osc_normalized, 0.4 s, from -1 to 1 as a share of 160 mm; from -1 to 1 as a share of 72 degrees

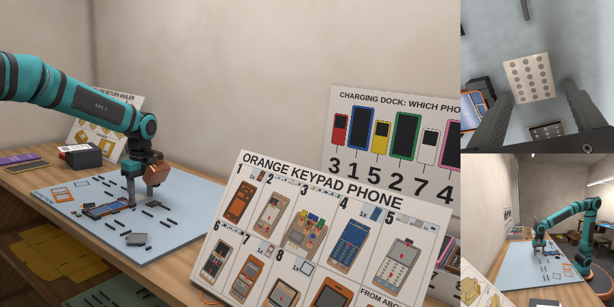R 595 90 25, 0 0 -100, 100 -4 0, 58. Base. Camera -113 -776 496, 77 57 -28, 61 -79 5

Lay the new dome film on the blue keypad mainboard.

[-0.004, 0.000, -0.004, 0.000, 0.000, 0.000, 0.22, 0.000, 0.000, 0.000]
